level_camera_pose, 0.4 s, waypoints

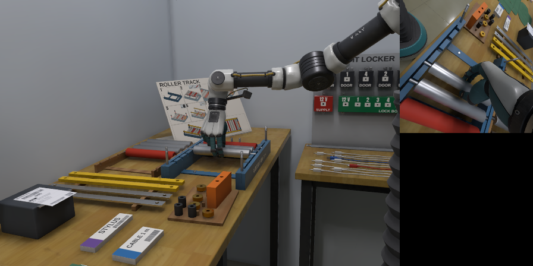R 60 325 1141, 12 96 27, -35 29 -89, 25, tips 15 28 124, 24 68 125, 6 68 125, -11 43 56, -22 42 51. Base. Camera 380, -1 22 97, 100 4 0
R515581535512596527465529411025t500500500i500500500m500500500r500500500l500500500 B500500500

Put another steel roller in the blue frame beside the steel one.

R515582535511596527465529411011t501509497i500494499m500495499
